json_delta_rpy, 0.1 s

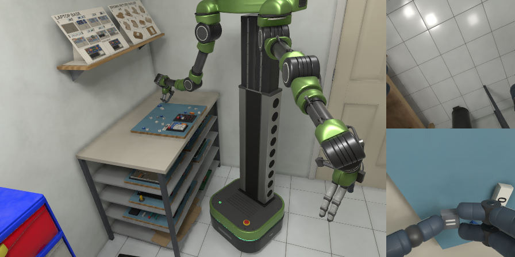R 104 -770 64, 2 -16 -99, 98 21 -2, 12, tips 0 -15 129, 12 14 130, -12 14 130. L 468 759 295, 0 0 -100, -100 0 0, 126, tips 0 75 145, 12 -74 147, -12 -74 147. Base. Camera 1117 954 906, -51 -70 -49, -77 63 -10

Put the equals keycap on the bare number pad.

{"right": {"position": {"x": 3.2, "y": 15.3, "z": 0.8}, "rotation": {"roll": -1.6, "pitch": -2.6, "yaw": -9.3}, "grip": 0.00}}
